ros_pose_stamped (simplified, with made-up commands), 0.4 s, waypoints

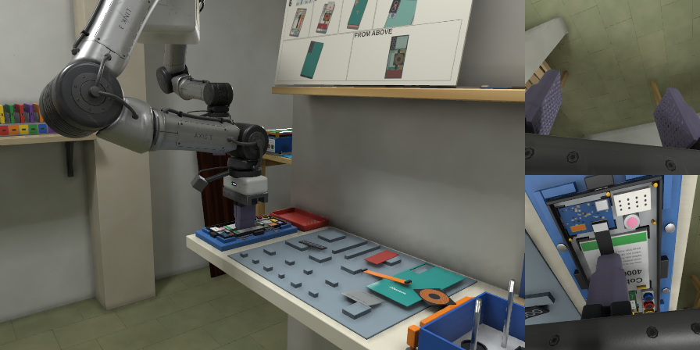R 187 -263 29, 0 0 -100, -49 87 0, 0. L 139 234 113, 0 0 -100, 0 100 0, 94. Base. Camera 122 -1128 314, 11 97 -21, 99 -11 1
right_pose: {position: {x: 0.1865, y: -0.2632, z: 0.0294}, orientation: {x: -0.252, y: 0.968, z: 0.001, w: 0.000}}
right_gripper: {position: 0.0000}
left_pose: {position: {x: 0.1395, y: 0.2338, z: 0.1130}, orientation: {x: 0.000, y: -1.000, z: 0.000, w: 0.000}}
left_gripper: {position: 0.0940}
base: {forward: 0.0000, left: 0.0000, turn_left: 0.000}

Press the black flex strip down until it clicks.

right_pose: {position: {x: 0.1948, y: -0.2725, z: 0.0361}, orientation: {x: -0.282, y: 0.960, z: 0.001, w: -0.001}}
right_gripper: {position: 0.0210}
left_pose: {position: {x: 0.1400, y: 0.2351, z: 0.1140}, orientation: {x: 0.000, y: -1.000, z: 0.000, w: 0.000}}
base: {forward: 0.0002, left: 0.0001, turn_left: 0.001}
